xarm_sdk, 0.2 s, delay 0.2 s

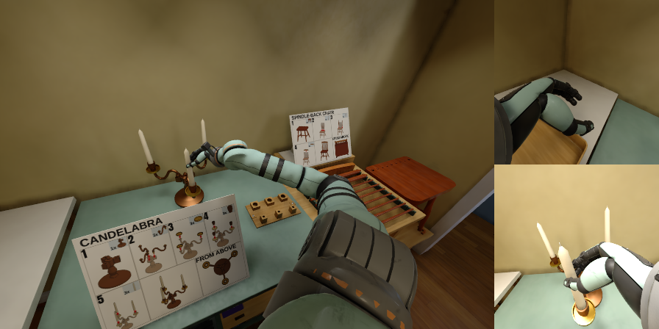R 538 -401 301, 59 59 -55, 70 -72 -2, 12, tips 13 26 105, 20 49 105, 6 51 105. L 541 242 343, 33 -72 -61, -91 -42 1, 41, tips 13 -12 104, 20 -66 105, 5 -66 105. Base. Head -54 35. Camera 72 -72 706, 45 -66 -60, -81 -59 4
right.set_servo_cartesian([538.4, -400.8, 300.6, -177.8, -56.7, 42.3])
right.set_gripper_position(122)
right.move_thumb(12.9, 26.0, 104.7)
right.move_index(19.8, 49.5, 105.4)
right.move_middle(5.8, 50.9, 104.9)
left.set_servo_cartesian([541.3, 241.9, 343.1, 179.4, -52.6, -64.7])
left.set_gripper_position(437)
left.move_thumb(13.3, -12.2, 104.1)
left.move_index(20.5, -66.1, 105.0)
left.move_middle(5.3, -66.5, 105.2)
base.move(0.0, 0.0, 0.0)
head.move(-54.0, 34.9)

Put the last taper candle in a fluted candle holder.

right.set_servo_cartesian([538.5, -400.1, 298.8, -177.8, -56.6, 42.2])
right.set_gripper_position(144)
right.move_thumb(13.1, 24.9, 104.7)
right.move_index(19.8, 50.5, 105.5)
right.move_middle(5.7, 51.9, 105.0)
left.set_gripper_position(436)
left.move_thumb(13.6, -12.1, 104.0)
left.move_middle(5.3, -66.4, 105.2)
